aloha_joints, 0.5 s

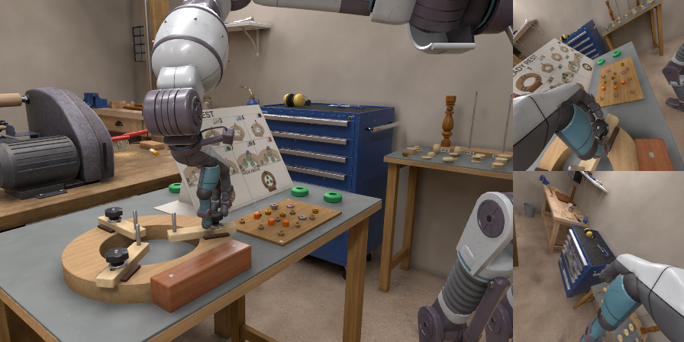R joints 112 22 -60 113 67 -115 78, 599 54 573, 0 0 -100, 100 0 0, 119, tips 21 -14 152, 30 130 154, 6 130 155. L joints -40 108 -82 101 81 87 -6, -83 714 83, 0 0 -100, -95 30 0, 51, tips 22 -22 153, 34 -93 155, 9 -94 155. Torso joints 518. Base. Camera -887 663 373, 97 -5 -24, -5 -100 0
[-0.693, 1.890, -1.437, 1.758, 1.419, 1.512, -0.105, 0.43, 0.022, -0.022, 0.153, 0.034, -0.093, 0.155, 0.009, -0.094, 0.155, 1.963, 0.376, -1.050, 1.970, 1.164, -2.009, 1.363, 1.00, 0.021, -0.014, 0.152, 0.030, 0.130, 0.154, 0.006, 0.130, 0.155, 0.518, 0.000, 0.000, 0.000]

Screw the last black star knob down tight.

[-0.653, 1.891, -1.469, 1.976, 1.918, 1.482, 0.294, 0.33, 0.022, -0.028, 0.153, 0.034, -0.088, 0.155, 0.009, -0.088, 0.155, 1.958, 0.377, -1.053, 1.970, 1.162, -2.006, 1.362, 1.00, 0.021, -0.014, 0.152, 0.030, 0.130, 0.154, 0.006, 0.130, 0.155, 0.519, 0.000, 0.000, 0.000]
